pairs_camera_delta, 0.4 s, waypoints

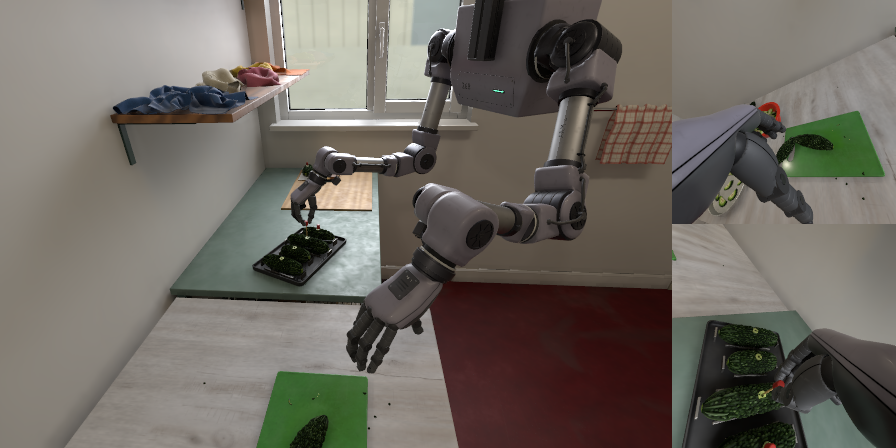R -103 -10 1197, 5 89 46, -91 23 -35, 4, tips 15 35 125, 21 56 126, 5 52 124, -12 43 56, -28 40 51. L 82 185 568, 3 88 47, 93 -19 31, 96, tips 15 12 123, 26 -105 124, 5 -106 125, -16 -106 122, -40 -102 103. Base. Camera 674, -3 -88 -47

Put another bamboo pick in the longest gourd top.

R: position x=+0 y=+5 z=+3 rotation rx=+0.0 ry=+0.0 rz=+0.1 grip=-4 thumb thumb_x=+2 thumb_y=+7 thumb_z=-2 index index_x=-1 index_y=-7 index_z=-2 middle middle_x=+0 middle_y=+0 middle_z=+0 ring ring_x=+0 ring_y=+0 ring_z=-1 little little_x=+0 little_y=-1 little_z=+0 | L: position x=+0 y=+0 z=+0 | base forward=+0 left=+0 turn_left=+0.0
